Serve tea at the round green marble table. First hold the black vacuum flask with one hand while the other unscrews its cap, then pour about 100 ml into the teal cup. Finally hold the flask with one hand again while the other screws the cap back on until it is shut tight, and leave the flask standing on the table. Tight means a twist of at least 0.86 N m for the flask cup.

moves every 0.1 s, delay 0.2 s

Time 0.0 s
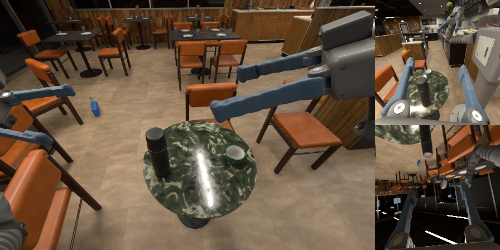C543 R516534310424550542453501412124e618565300 L429552317599507510508522403124e381618270

hold
R498502502499500499500 L500504501
R494504505497501498500 L501510503499499500500
R486509511492503496500 L502521506498498501500
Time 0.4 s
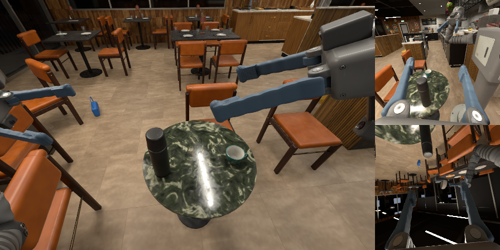C543 R516535310424550541453501412124e618565300 L429552317599507510508522403124e381618270

R479514518488505494500 L504533510497496502500
R473519523485507493500 L505542513496495502500
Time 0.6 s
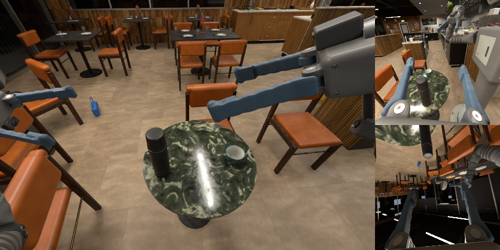C543 R514536312426553540452499412124e616563302 L429555318599507511509521403124e381620268

R471523525484508491500 L506548515496494502500e512519473
R470525525484509491500 L507550515496494502500e513518474
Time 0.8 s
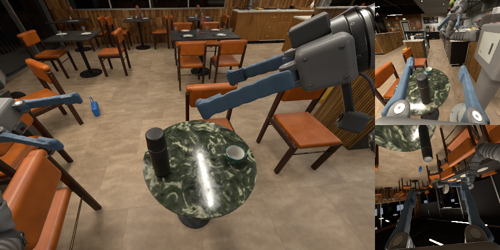C543 R509539316430560538448493415124e612560305 L430563321599509514512519403124e383623263

R471526525484510490500 L507551515496494503500e513516474
R471527525484511490500 L507551514496494503500e511514475
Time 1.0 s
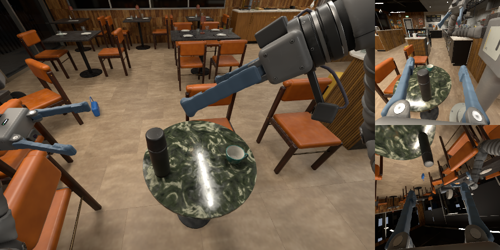C543 R505542319434566535445489417124e609558307 L431569323598510516515518403124e384625261

R471528525485511490500 L507550514495494503500e512513476
R472529524485511490500 L507550515495494502500e512512478
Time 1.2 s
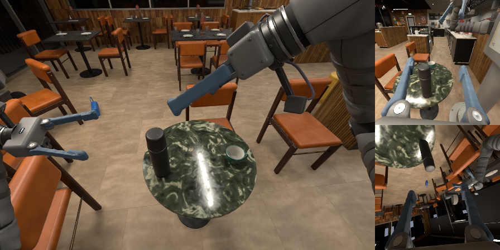C543 R499549325442575531437483424124e600553313 L433581326597512520519515403124e388629254

R473530523486512489500 L508550515495494503500e513511480
R474530523487512489500 L508550515496494503500e513510481
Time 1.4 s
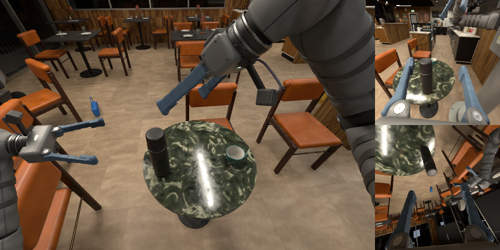C543 R493554329449582527431480430124e593551315 L434590329596514523522512403124e390631250

R474531522487512489500 L509550514496494503500e514510483
R474532522488513489500 L510550514496494502500e515510485
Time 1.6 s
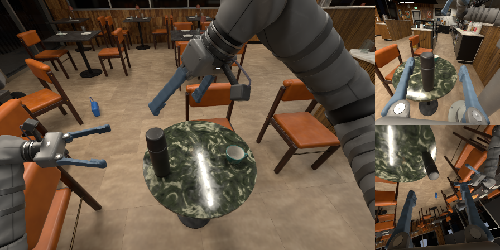C543 R489559333457588523425480437124e586548318 L436599332595516527525510404124e392633246

R475533521488513488500 L510550514496494503500e516509486
R475533521489513487500 L511550514495494503500e517509488
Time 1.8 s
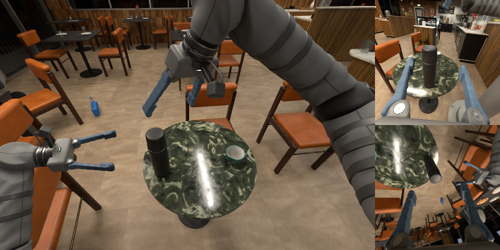C543 R484565338465592518419480445124e579547320 L437608334594518529529508404124e395635243

R476533521490513487500 L512549513495494503500e518509490
R477533520490513488500 L513547513495494502500
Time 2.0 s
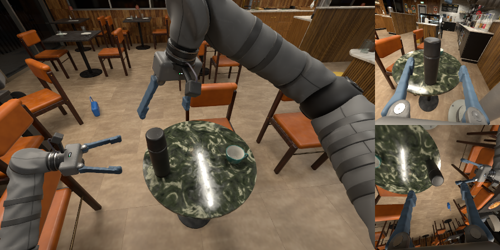C543 R479571341475596513413483453124e571545321 L439617337593520532532506405124e398637241

R478533520491513488500 L513545511496495502500
R480531518493512488500 L512539510497495502500
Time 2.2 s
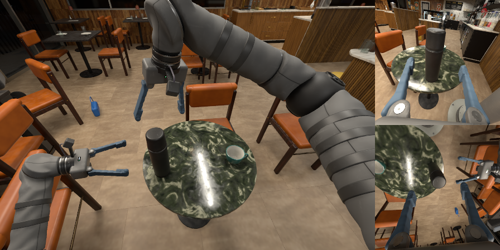C543 R475577345483598509408488462124e562543321 L442626339591522535535503406124e402639240

R483527514494510490500 L511531508497496502500
R487519510496508493500 L509522506498497502500
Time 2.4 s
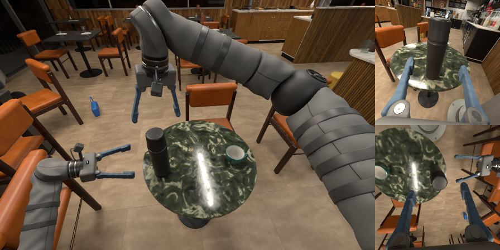C543 R471583349492600504405493470124e553542321 L444634341590523537538501407124e404640238

R492513507498505495500 L507515503e510504499
R495507504499503497500 L504508502499499501500e508503499
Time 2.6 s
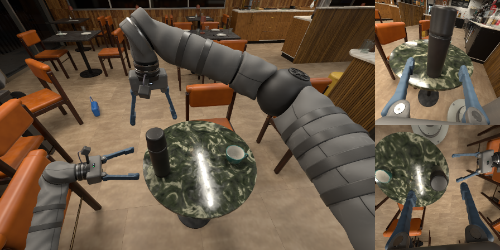C543 R469587351497600501403498475124e546542320 L446638342589525538540500408124e406640238

hold
R499501501
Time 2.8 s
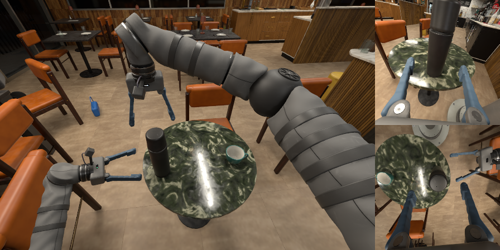C543 R468589351500600500403500477124e543542320 L447640342589526539540500408124e408641238

L500500500
hold
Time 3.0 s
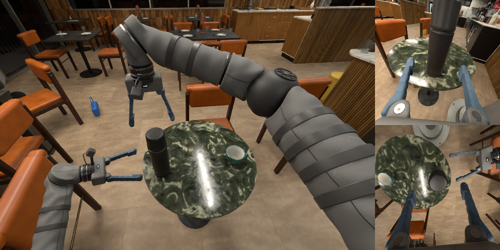C543 R468589352500600500402500478124e542542320 L447640343588526539540500409124e408641238

hold
R500500500500506500500 L502501501
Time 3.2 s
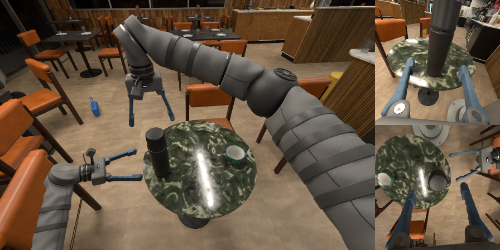C543 R467589352500600500403500478124e542542320 L447640343588526539540500408124e408641238

R500500500500515500500 L507502504
R500500500500529500500 L516504508
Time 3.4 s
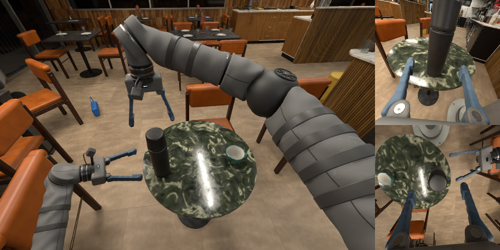C543 R467589352500600500402500480124e542542320 L447640343588526539540500408124e408641238

R500500500500542500500 L525507512500500500489
R500500500500550500500e499503500 L532509514
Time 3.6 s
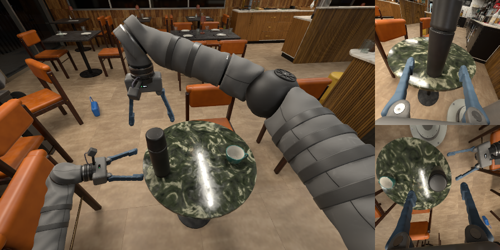C543 R467589352500600500400500495124e542543320 L449641344588526539540500408124e409642239

R500500500500553500500 L535510515500499500483
R500500500500554500500e500499500 L534509515
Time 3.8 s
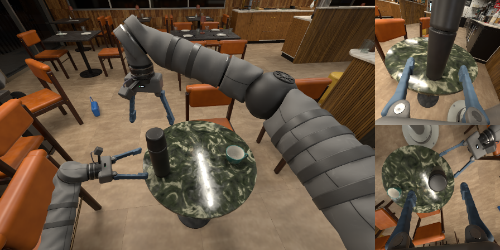C543 R467589352500600500403500525124e542544320 L455643347588526539540500408124e412642241

R500500500500555500500e500498500 L532509514
R500500500500555500500e500498500 L527508512
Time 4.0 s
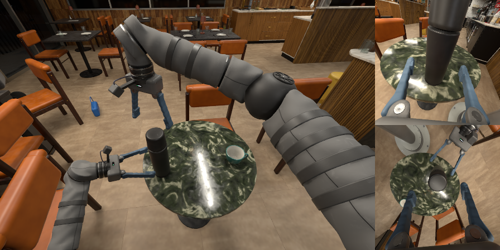C543 R467589352500600500417500556124e542544320 L461644349588526539541500409111e416643243

R500500500500555500500e500499500 L522506509
R500500500500555500500 L514504507
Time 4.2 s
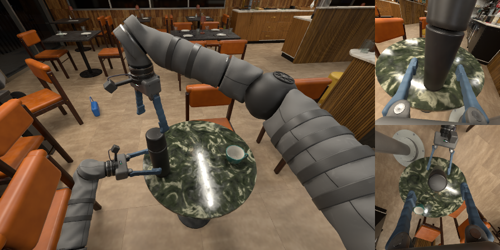C543 R467589352500600500441500581124e542543320 L467646352588526539541500409107e420644244

R500500500500554500500e500500500 L509503504500500500460
R500500500500554500500 L505502502500500500460
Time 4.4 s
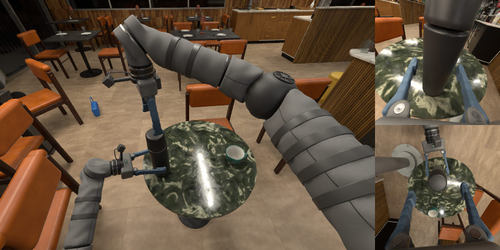C543 R467589352500600500472500596124e542544320 L470647353588526539541500409107e421644246

R500500500500554500500e501499500 L502501501500500500460
R500500500500549500500 L501500500500500500490
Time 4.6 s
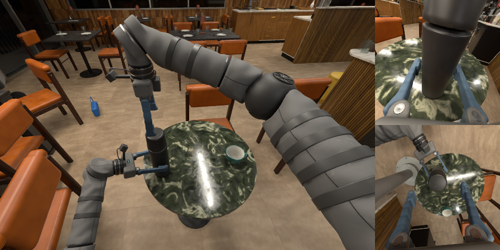C543 R467589352500600500506500600124e542544320 L471647354588526539541500409076e422645246

R500500500500540500500 L501500500500500500490
R500500500500526500500 L501500500500500500490
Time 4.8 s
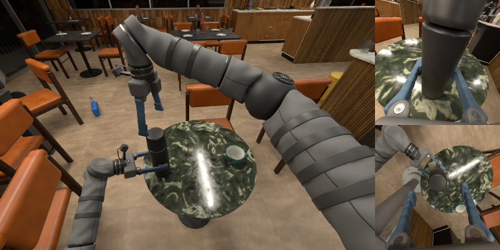C543 R467589352500600500537500593124e542544320 L471647354588526539541500409075e422645246

R500500500500513500500
hold
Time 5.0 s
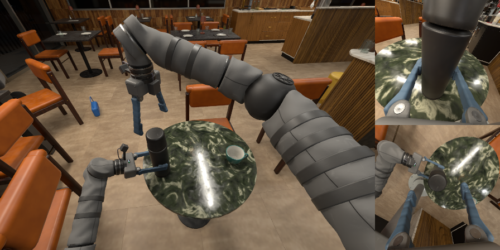C543 R467589352500600500555500584124e542545320 L471647354588526539541500409075e422645246

hold
hold
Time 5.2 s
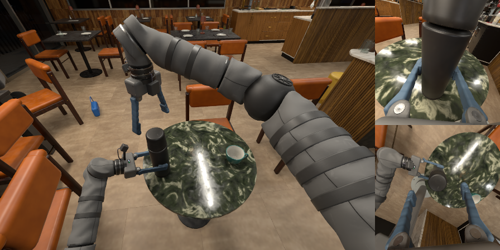C543 R467589352500600500558500582124e542545320 L471647354588526539541500409075e422645246

hold
hold
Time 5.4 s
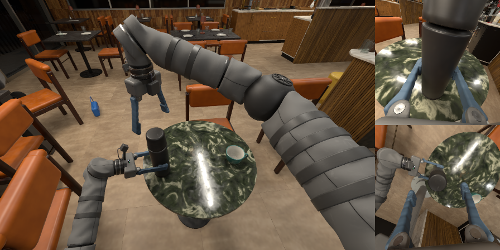C543 R467589352500600500558500581124e542545320 L471647354588526540541500409075e422645246

R500505500500501500496
R500512500500503500485
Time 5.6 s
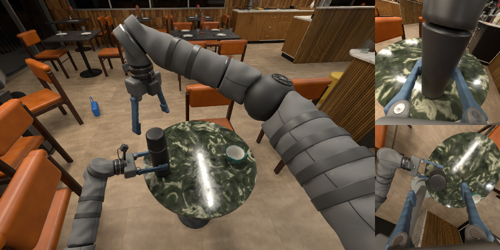C543 R467589352500600500558500582124e542545320 L471647354588526540541500409075e422645246

R500523500500507500500
R500531500500510500480
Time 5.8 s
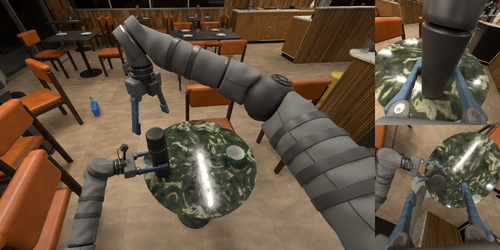C543 R467591352500600500559500581124e542546320 L471647354588526540541500409075e422645246

R500537500500511500500
R500538500500511500500
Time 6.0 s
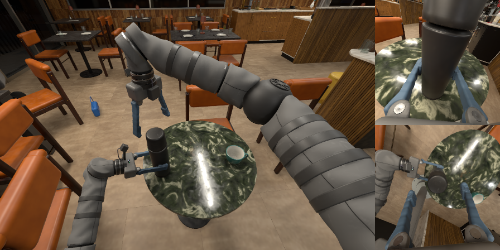C543 R467596352500600500564500577115e542550320 L471647354588526540541500409075e422645246

R500537500500511500500
R500533500500510500500
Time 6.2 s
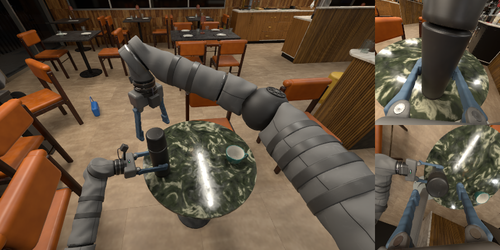C543 R467601352500600500568500574104e543553321 L471647354588526540541500409075e422645246

R499527500500508500500
R500521500500506500500
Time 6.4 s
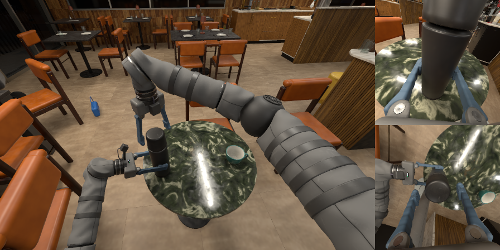C543 R467609352500600500574500568104e543560321 L471647354588526540541500409075e422645246

R500514499
R500508500
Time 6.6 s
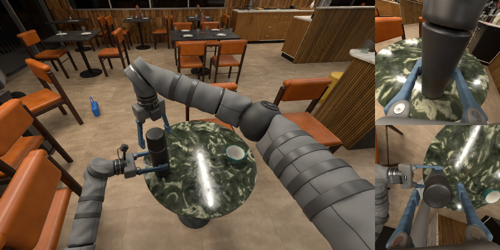C543 R467614352500600500577500564104e543563320 L471647354588526540541500409075e422645246

R500504500
hold
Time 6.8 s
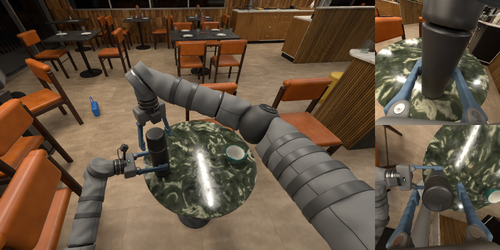C543 R467615352500600500577500564104e543564320 L471647354588526540541500409075e422645246

hold
R500500500500500501460
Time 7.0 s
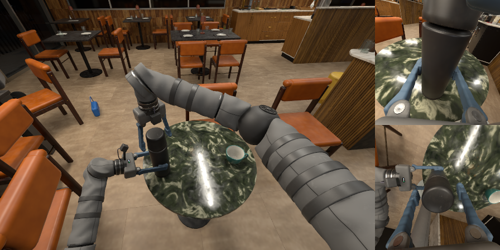C543 R467616352500600500577500564104e543565320 L471647354588526540541500409075e422645246

R500500500500500501460
R500500500500500500460
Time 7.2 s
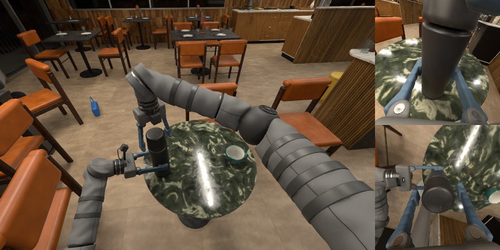C543 R467616352500600500577500564104e543565320 L471647354588526540541500409075e422645246

hold
R500500500500500500460
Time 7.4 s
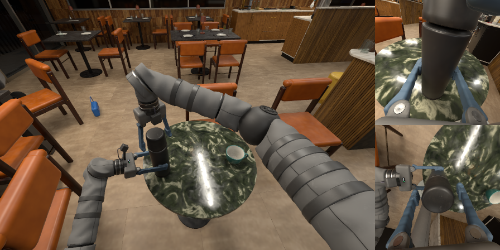C543 R467616352500600500577500564102e543565320 L471647354588526540541500409075e422645246

R500500500500500500460
R500500500500500500490
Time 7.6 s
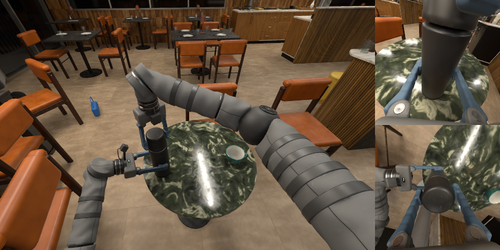C543 R467616352500600500577500564076e543565320 L471647354588526540541500409075e422645246

R500500500500500500490
R500500500500500500490
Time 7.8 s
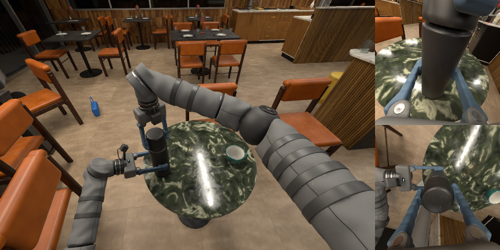C543 R467616352500600500577500564075e543565320 L471647353588526540541500409075e422645246

hold
hold
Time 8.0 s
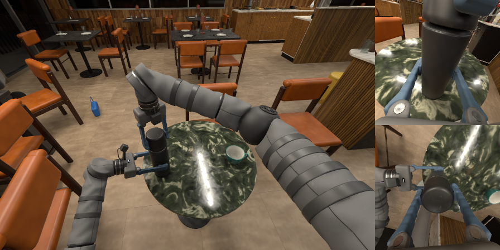C543 R467616352500600500577500564075e543565320 L471647353588526539541500409075e422645246

hold
hold
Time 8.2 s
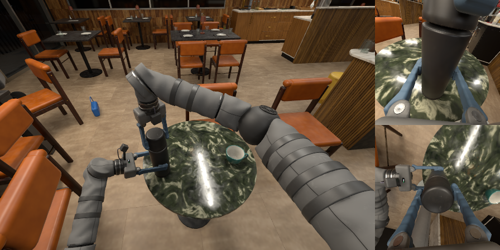C543 R467616352500600500577500564075e543565320 L471647354588526539541500409075e422645246

hold
hold
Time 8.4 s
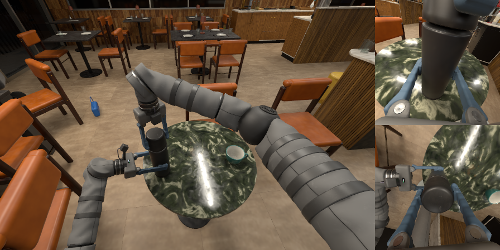C543 R467616352500600500577500564075e543565320 L471647353588526539541500409075e422645246

R500499500500493500500
R500499500500483500500
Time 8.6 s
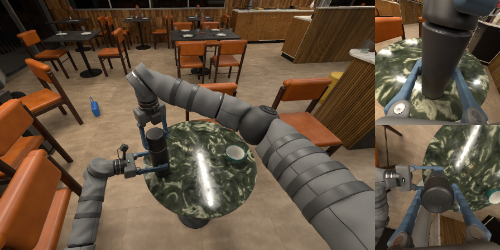C543 R467616352500600500577500564075e543565320 L471647353588526539541500409075e422645246

R500499499500465500500
R500498499500446500500
